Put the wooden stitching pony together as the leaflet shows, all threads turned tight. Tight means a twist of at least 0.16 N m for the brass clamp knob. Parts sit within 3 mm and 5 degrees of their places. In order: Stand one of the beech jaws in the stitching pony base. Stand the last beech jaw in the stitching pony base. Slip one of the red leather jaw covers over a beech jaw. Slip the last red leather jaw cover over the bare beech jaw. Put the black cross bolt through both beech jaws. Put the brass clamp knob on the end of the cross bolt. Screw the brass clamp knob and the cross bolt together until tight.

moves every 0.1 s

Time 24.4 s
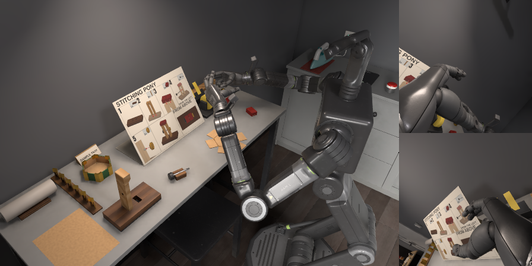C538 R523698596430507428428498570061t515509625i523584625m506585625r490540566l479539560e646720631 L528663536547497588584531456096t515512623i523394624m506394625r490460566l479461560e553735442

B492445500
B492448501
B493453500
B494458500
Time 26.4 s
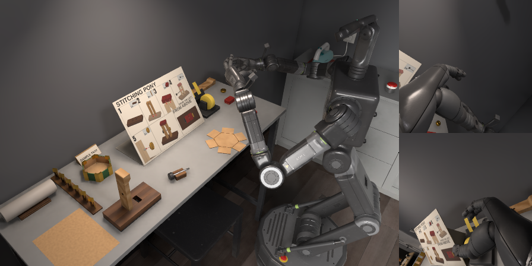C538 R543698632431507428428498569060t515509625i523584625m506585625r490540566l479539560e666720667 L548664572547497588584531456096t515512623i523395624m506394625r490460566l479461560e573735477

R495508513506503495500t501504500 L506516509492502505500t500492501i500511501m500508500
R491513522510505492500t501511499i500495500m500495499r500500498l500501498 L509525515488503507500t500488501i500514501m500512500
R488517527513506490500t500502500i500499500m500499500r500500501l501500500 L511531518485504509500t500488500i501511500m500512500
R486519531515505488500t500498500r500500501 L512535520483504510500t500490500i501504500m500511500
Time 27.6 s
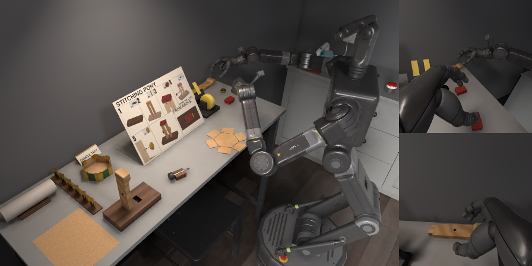C538 R526728675440570461434484573055t515512624i523582625m506582625r490540566l479539560e651706670 L561708594548567556562520424066t515494624i523413626m506412625r490460566l479461560e565726484

R487523537515500491500 L511536518483505510500
R490518529512500492500 L512537518483505510500
R493512520508500494500 L512537518484505510500
R497505510 L513536518484505510500
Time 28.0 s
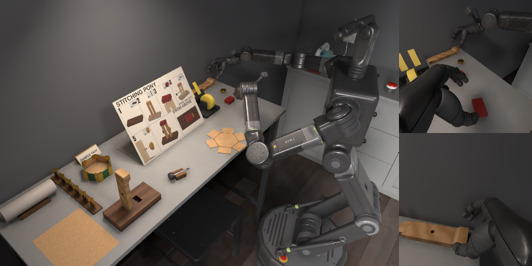C538 R522735687448580471432481571055t515512624i523582625m506582625r490540566l479539560e642704668 L565724601541584535554509416066t515494624i523413626m506412625r490460566l479461560e563723493

R499501503502501500500 L512534516485505510500
L510527513488504508500
L507519509491503506500
L504509504
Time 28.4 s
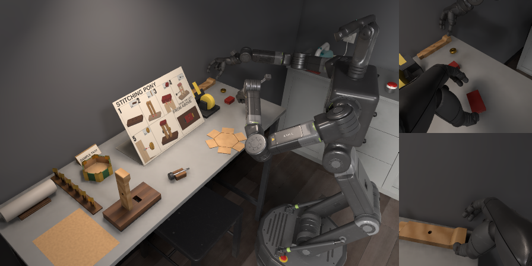C538 R522736687447580473433480571055t515512624i523582625m506582625r490540566l479539560e642704667 L568735606533593518549500413066t515494624i523413626m506412625r490460566l479461560e563721502

L502503500
hold
R501498498 L501499498500500500500
hold
R500505498 L501503499
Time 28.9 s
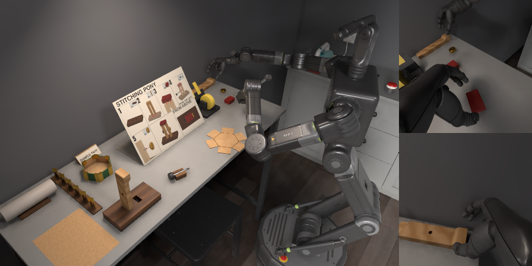C538 R522736687447580473433480571055t515512624i523582625m506582625r490540566l479539560e642704667 L568736606533593518549500413066t515494624i523413626m506412625r490460566l479461560e563721502

R497517497e495504496 L502510500
R496525496 L503518500
R496524496 L503521501
R498518496499500498500 L503520500t500494500i500504500m500506500
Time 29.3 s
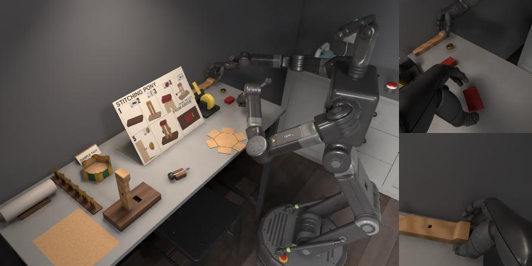C538 R521744686447580473433480571055t515512624i523582625m506582625r490540566l479539560e640707665 L569742607533593518549500413066t515494624i523413626m506412625r490460566l479461560e565724502

R501508498497499496500 L503515500t500489500i500510500m500511500
R503500498495499494500m501501500 L502509500t500489500i500511500m501511500
R504499497493499492500 Lt500495500i500501500m500502500r500500499l500500499
R505498497493499492500t500505500i500495500m500495500 Lt501483497i500505499m500506498r500500498l500500498
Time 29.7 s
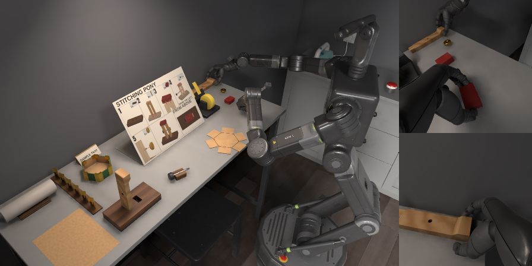C538 R521747685453582467431489571055t515512624i523582625m507583625r490540566l479539560e637706664 L569747607533593518549500413050t515486625i524421626m506421626r490460566l478461560e566726501

R505498497494499493500m500495500 L501500499t502468492i499513498m499513496r500500497l501500497
R504498498495499494500t500505500i500495500m500495500 Lt503463489i499518497m500518495r500500497
Rt500504500i500495500m500495500 Lt502467491i499517497m500517495r500500497l501499497
Rt500504500i500495500m500495500 Lt502468491i498518497m500519495r500500497
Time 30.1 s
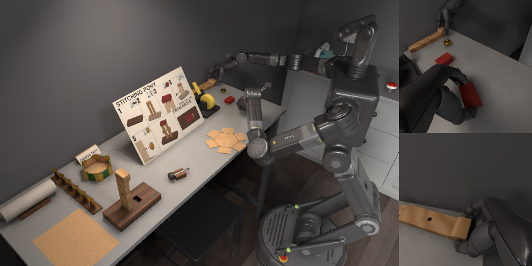C538 R523747685461583460429500571044t515517624i524576626m507576625r490540566l479539560e635705664 L570747607533593518549500413046t515482624i524421625m507421625r490460562l479461556e566727501

R501498498t500499500i500499500m500498500 Lt502472493i498516497m499516496r500500497l500500498
Rt501514498i500494499m500494498r500500499l500500499 L501495498t501477495i499512498m499513497r500500497l500500498
Rt502530492i499487497m499488496r500500497l501500497 L501487498t501480496i499510499m499511498l500499498
Rt503540486i498481495m499482494 L501476499t501483497i499509499m500510498r500499497l500499498
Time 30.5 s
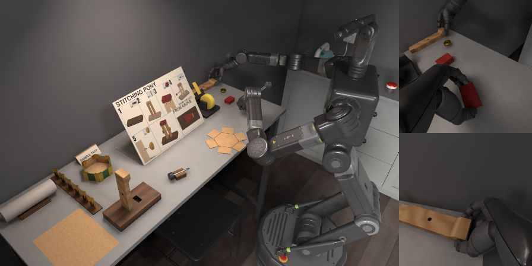C538 R523747685461583461429500571041t515519624i524574625m506574625r490540565l479539559e635705664 L570745607533593518549500413047t515483624i524421625m506421625r490460559l479460553e565726502

Rt503538487m499482494r500500497l501501497 L501469499t501485497i500508499m500509498l500499498
R501493499t504539486i498478494m499480493r500500497 L501472499t500486498i500508499
R501485499r500500497l500500498 Lt500485498r500499499l500499499
R501475499r500500497l500500498 L501495498t501481497i499509499m500511498
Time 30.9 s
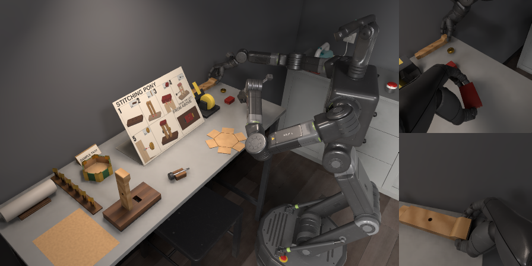C538 R523745685461583461429500571039t515520624i524574625m506574625r490540561l479540555e635704664 L570736607533593518549500413047t515484624i524422625m506422625r490459557l478459551e563722504

R501469498 Lt501479496i499509499r499498499
R501472498r500501497l500501498 Li499510499
R501484498
Lt502480497i499509499
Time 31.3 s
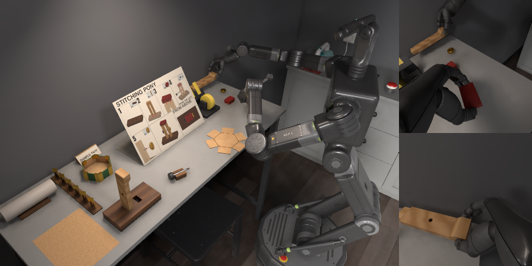C538 R523735685461583461429500571039t515520624i524574625m506574625r490541558l479541553e636700666 L570735607533593518549500413047t515484624i524422626m507422625r490457556l478458551e563722504

Rr499501498l500501498
R500498499 Lt502481497m499510498
hold
Lt501482497i499508499m500509498
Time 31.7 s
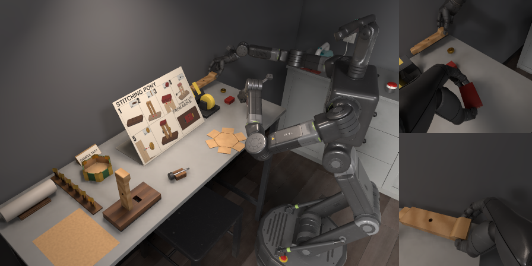C538 R523735685461583461429500571039t515520624i524574625m506574625r490542556l478542551e636700666 L570736607533593518549500413047t516484625i523422626m506422625r490457556l478458551e563722504

Lt501483497
hold
Lt500483497
L501498498
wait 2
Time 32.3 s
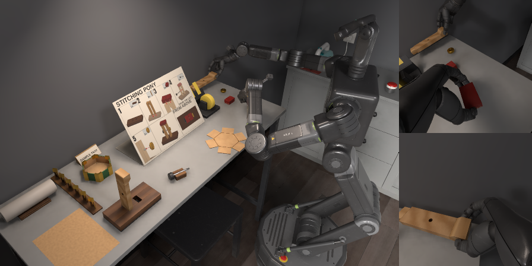C538 R523735685461583461429500571039t515520624i524574625m506574625r490542556l478542551e636700666 L570735607533593518549500413047t515484625i523422625m506422625r490457556l478458551e563722504

hold
R507492498503499498500
R513485497506498494500
R519477496509496490500e508481508
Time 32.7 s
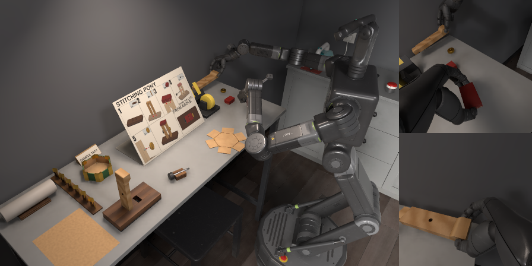C538 R526732685466587465428500570039t515520624i524574625m506574625r490542556l478542551e637699667 L570735607533593518549500413047t515484625i523422625m506422625r490457556l478458551e563722504

R522474494511495487500e505476508
R524471494513494486500e504478506
R525470495514494486500e503478505 L500499498
R525470495514495486500
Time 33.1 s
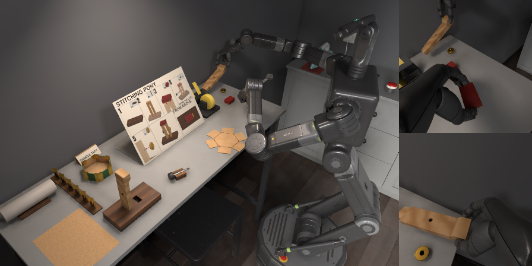C538 R536722684486597480423502564039t515520624i524574625m506574625r490542556l478542551e640689670 L570735607533593518549500413047t515484625i523422625m506422625r490457556l478458551e563721504

R526471494514495486500
R527471492514495486500
R529471492514496487500
R530472492514496487500
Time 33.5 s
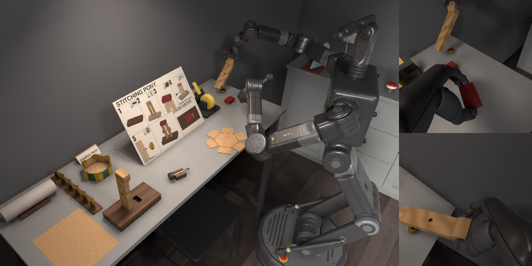C538 R548711682505600500420504560039t515520624i524574625m506574625r490542556l478542551e642682671 L570735607533593518549500413047t515484625i523422625m506422625r490457556l478458551e563722503

R531472491514496487500
R531473491515495486500
R532473491515495486500
R532474491515496487500
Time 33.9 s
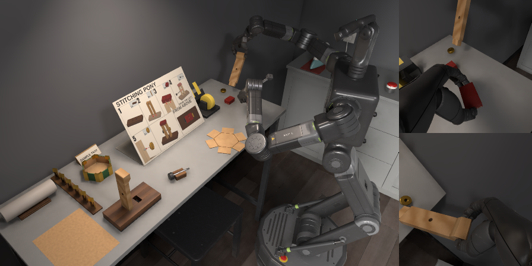C538 R562700680522595521418507556039t515520624i524574625m506574625r490542556l478542551e644676672 L570735607533593518549500413047t515484625i523422625m506422625r490457556l478458551e563722503

R530476491514496488500
R524480492511497490500
R517485494508498493500
R510492497
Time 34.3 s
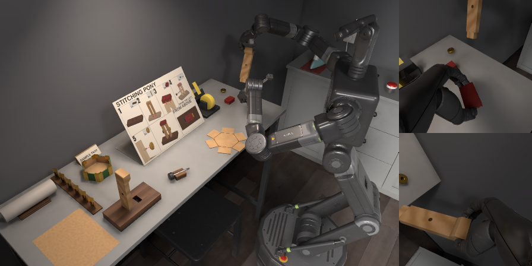C538 R571693678532588536416509554039t515520624i524574625m506574625r490542556l478542551e646672672 L570735607533593518549500413047t515484625i523422625m506422625r490457556l478458551e563722503

hold
R501498498500500499500
R500498498
hold
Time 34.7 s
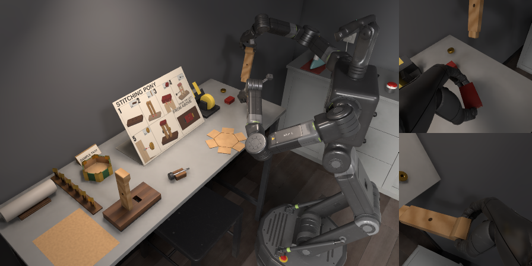C538 R571693678533587536417510554039t515520624i524574625m506574625r490542556l478542551e646672672 L570735607533593518549500413047t515484625i523422625m506422625r490457556l478458551e563722504

B500501500
B500504500
B500509499
B501515498
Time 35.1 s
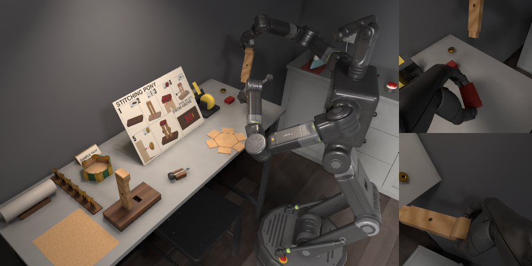C538 R571693677533587536417510554039t515520624i524574625m506574625r490542556l478542551e646672671 L569736605533593518548500413047t515484625i523422625m506422625r490457556l478458551e562722502

B501520498
B501524498
B501529498
B502534497
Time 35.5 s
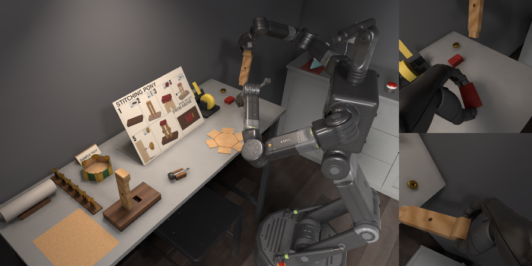C538 R567693667534587536417510555039t515520624i524574625m506574625r490542556l478542551e642672662 L565735596533593518548500412047t515484625i523422625m506422625r490457556l478458551e558722493

B502538496
B502542495
B502546495
B503550495
